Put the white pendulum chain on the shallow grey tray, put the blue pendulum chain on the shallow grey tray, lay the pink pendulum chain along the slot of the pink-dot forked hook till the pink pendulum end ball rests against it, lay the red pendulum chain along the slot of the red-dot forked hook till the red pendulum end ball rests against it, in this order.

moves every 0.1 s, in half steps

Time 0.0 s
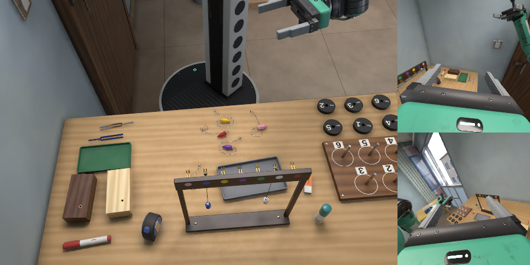C557 R428588447579508439439522424110e395655538 L532636416404507474475512596110e576663519

R501498504 L501498504
hold
L499500502496500499500
L496502499493500496500
L495506496488502492500
L494508494485502489500e507498490
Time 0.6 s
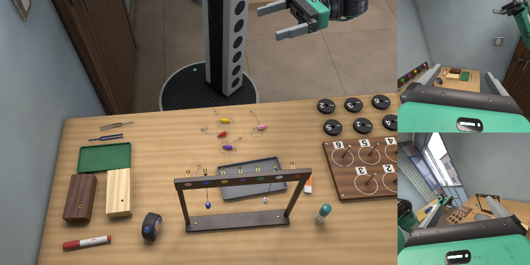C557 R428588447579508439439522424110e395655538 L532637416404509474476518595110e576663518

L492512491479502487500e508498488
L490516491474504483500e507498485
L489518488471504480500e506500483
L488520486468506477500e506498481
L488524484462508475500e507498477
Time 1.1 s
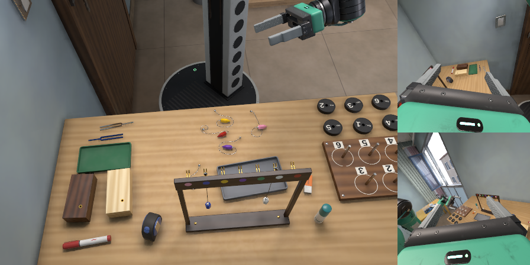C557 R428587447579508439439522424110e395655538 L529643411405520475486547587110e577663514

L487526481459510472500e510498476
L488528479455512469500e510498474
L486530477452514466500e509498471
L486532477448518464500e509496471
L489532475445520461500e510496470
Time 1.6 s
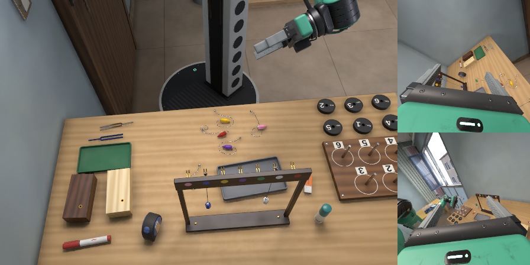C557 R428587447579508439439522424110e395655538 L525651404410536475516580558110e580662507

L490534474442524458500e510496468
L490534472440528458500
L493532470438532457500
L495532469437534454500
L495532469438538451500e510492463
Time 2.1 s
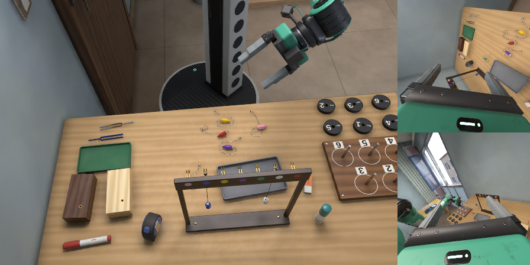C557 R428588447579508439439522424110e395655538 L523661396422556473559581498110e583661499

L497530470439542449500e507494460
L500528466439546449500e508492461
L503528465439550449500e510490461
L503524463439552447500e508488461
L505520464441554443500e508488461
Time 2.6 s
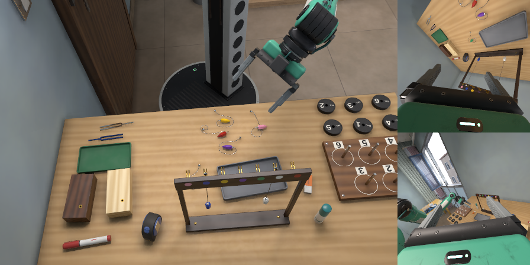C557 R428587447579508439439522424110e395655538 L523669385440573468570528434110e585658489

L507516465443556442500e508488461
L509514465447558443500e508486461
L510510463451560442500e506486462
L510506463454560441500e504486461
L512502464456558442500e505486464
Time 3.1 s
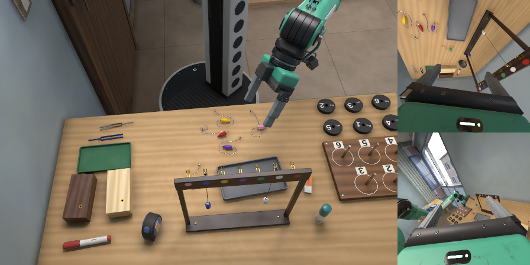C557 R428587447579508439439522424110e395655538 L525673376460582459527468409110e587655479

L512498464460558441500e507484465
L511496466463556440500e505484466
L510492468466554443500e502486469
L510490468470554444500e503486470
L510488470474550445500e503486470
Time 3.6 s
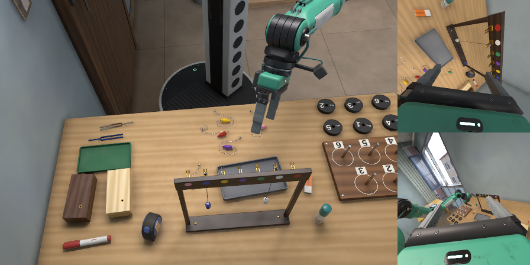C557 R428588447579508439439522424110e395655538 L529672365482583447450446432110e589650471

L509486471475546446500e500486473
L509484473479544449500e500486475
L508482475480542452500e502486475
L507484479483538455500e501488477
L506484481486532458500e500490479
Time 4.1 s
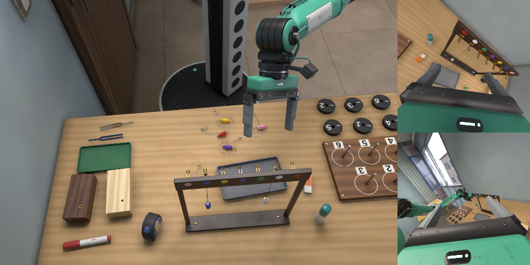C557 R428588447579508439439522424110e395655538 L531669357496577437410470468110e590647464

L504484482487528462500e500490481
L502484486490524467500e499492485
L504486489491522470500e498492487
L503488490493518475500e499494489
L502490494493514481500e499496489
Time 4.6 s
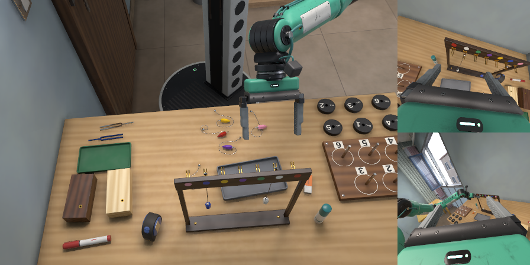C557 R428587447579508439439522424110e395655538 L532666353503572431401493489110e590644461

L501492496496510486500e499496491
L501494498499506491500e498498493
hold
L501496504498500499500
L501496504
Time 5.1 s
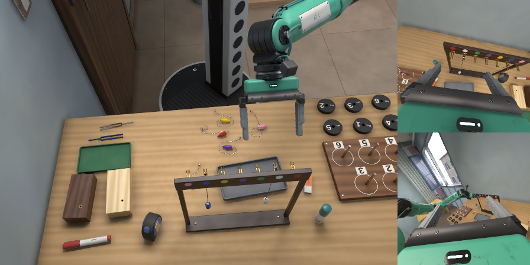C557 R428588447579508439439522424110e395655538 L532665352505571429400500494110e590644460

hold
hold
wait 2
L500494506
hold
hold
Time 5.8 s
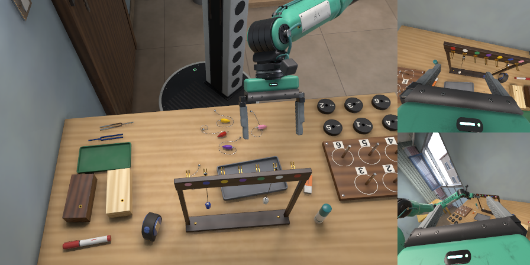C557 R428588447579508439439522424110e395655538 L532665353505571429400500494110e590644460

hold
L500502494500500500460
L500508485500500500460
L504514476500500500460
L504518468500500500460
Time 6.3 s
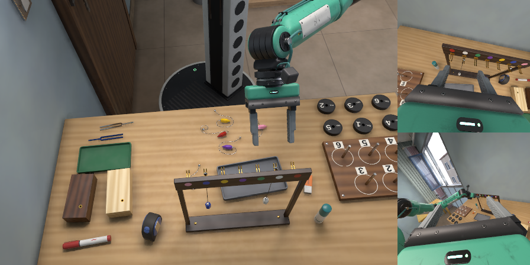C557 R428588447579508439439522424110e395655538 L532667348505571430400500493059e589644458

L503516470500500500460
L502512475500502500470
L502506486
L500502494
hold
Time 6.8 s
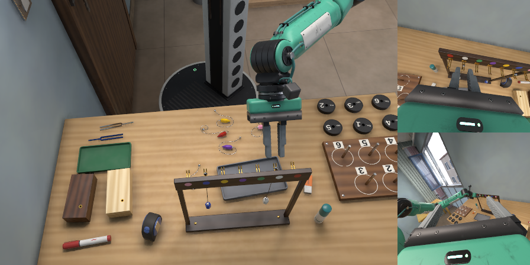C557 R428587447579508439439522424110e395655538 L533670343504571430400500494018e588643455

hold
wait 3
L501500498
L502504492
L503506484
L503508478
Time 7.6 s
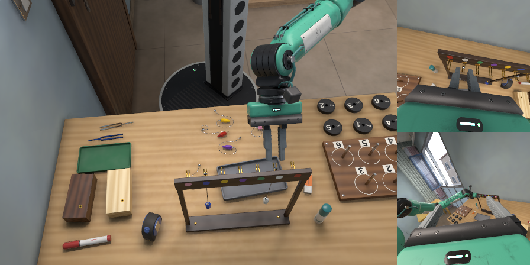C557 R428588447579508439439522424110e395655538 L533672341504571430400500494018e587643454

L500508479
L501508484
L501502490
L501498498
L501498503
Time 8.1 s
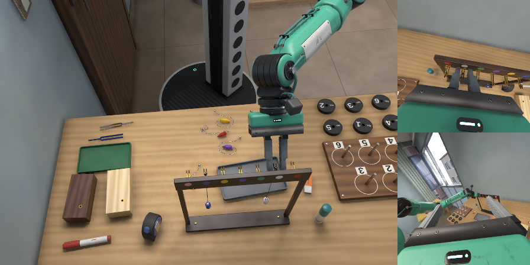C557 R428587447579508439439522424110e395655538 L533674336504571430400500494018e585642451

L501498503500500500489
hold
hold
hold
hold
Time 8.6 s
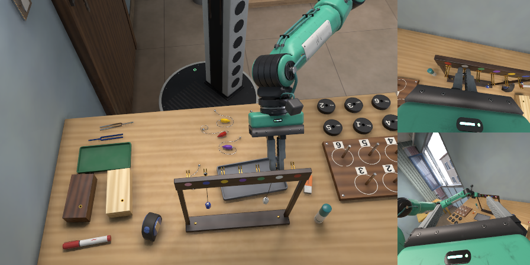C557 R428588447579508439439522424110e395655538 L534674336504571430400500494007e585642451

hold
L499478516e501504504
L499460529
L498450531
L498454527
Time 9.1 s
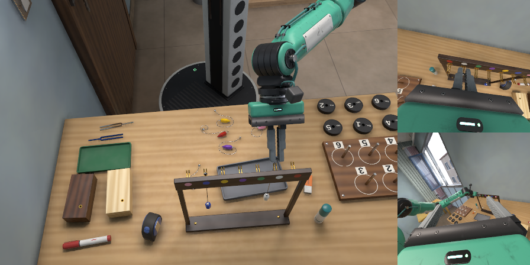C557 R428588447579508439439522424110e395655538 L533667340504571430400500494007e587642452

L487466527
L474480534502500501500
L459498542504500501500
L452516545506500500500e482518498
L450538537508500501500e474524496
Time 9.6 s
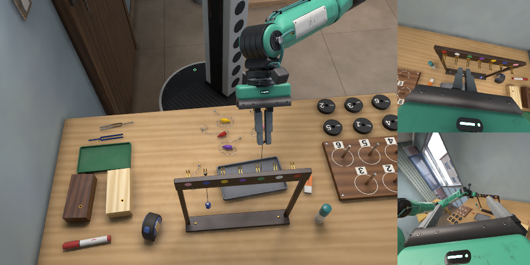C557 R428588447579508439439522424110e395655538 L525665349504573432400500494007e587642453

L452552525508502501500e470524495
L452558520506502500500
L452554520504500501500
L456538519
L465520516502502501500
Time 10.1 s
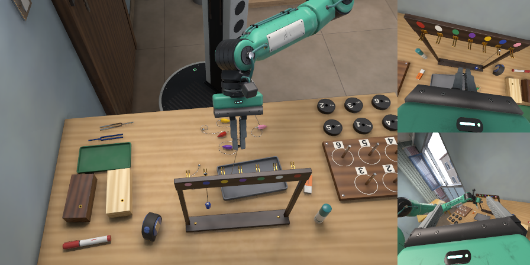C557 R428588447579508439439522424110e395655538 L513679354504576435400500494007e579649452

L482506511
hold
hold
hold
hold
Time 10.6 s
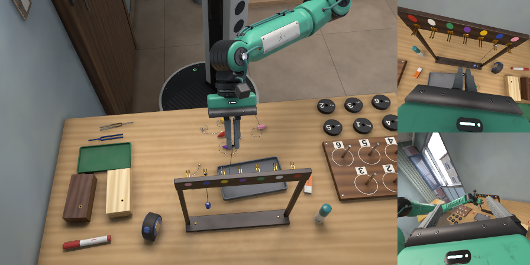C557 R428588447579508439439522424110e395655538 L510680355503577436400500495007e578650452

hold
hold
hold
hold
hold
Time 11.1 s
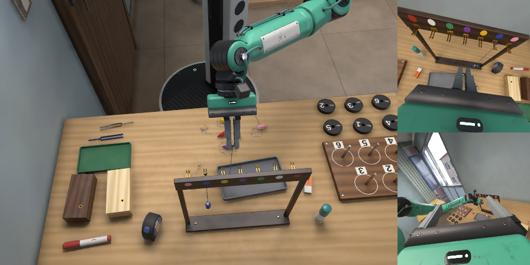C557 R428588447579508439439522424110e395655538 L510680355503577436400500495007e578649452

hold
hold
hold
hold
hold
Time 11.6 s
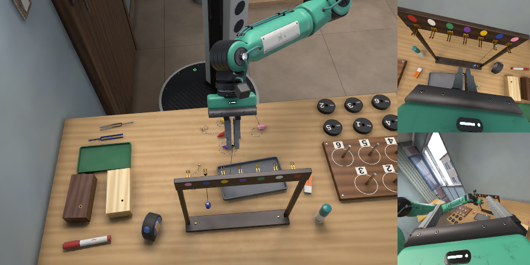C557 R428588447579508439439522424110e395655538 L510680355503577436400500495007e578649452

hold
hold
hold
hold
hold
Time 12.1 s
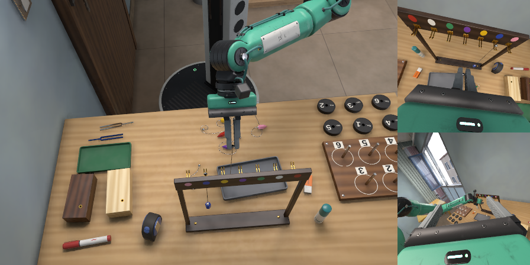C557 R428588447579508439439522424110e395655538 L510680355503577436400500495007e578649452

hold
hold
hold
hold
L503506503
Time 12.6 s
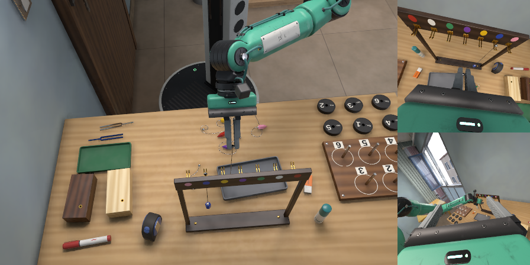C557 R428588447579508439439522424110e395655538 L510680355503577436400500495007e578649452

L507516504
L519526506
L531532508e510508522
L545538510
L557542512500498500500
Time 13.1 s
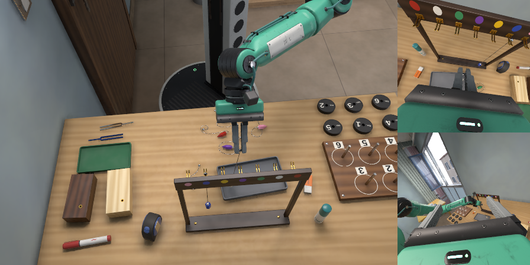C557 R428588447579508439439522424110e395656538 L517688356503577436400500495007e581651457

L565546513502498501500
L572554513504500501500
L574560511504500499500e527492534
L576566512504500499500e521494532
L571570514506500500500e516496528
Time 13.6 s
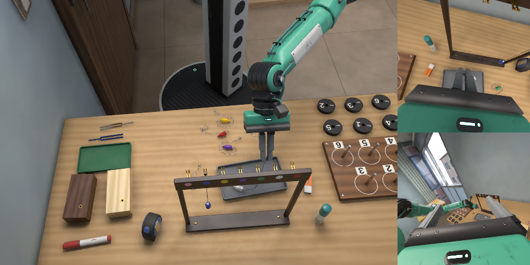C557 R428587447579508439439522424110e395655538 L536704358503579439400500495007e589648467

L562570518506500500500e512498523
L545570525506500500500e505506518
L525570527506500500500e495512515
R499498504 L503568524506500500500e481520507
L486564518506500500500e471526499
